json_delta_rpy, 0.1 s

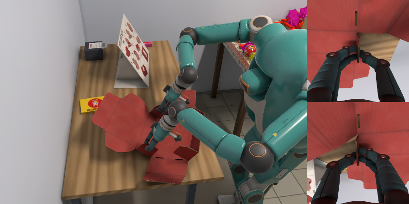R 512 -106 76, 45 -20 -87, 37 93 -2, 0, tips 0 -7 145, 12 8 146, -12 8 146. L 598 118 74, 45 -15 -88, 35 94 2, 0, tips 0 7 145, 12 -8 146, -12 -7 146. Base. Camera 674 890 915, -10 -78 -62, -99 13 0

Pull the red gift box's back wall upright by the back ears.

{"right": {"position": {"x": -3.7, "y": 1.2, "z": 0.7}, "rotation": {"roll": -1.2, "pitch": -2.8, "yaw": 0.0}}, "left": {"position": {"x": -3.9, "y": 1.3, "z": 0.9}, "rotation": {"roll": -1.2, "pitch": -2.8, "yaw": 0.1}}}
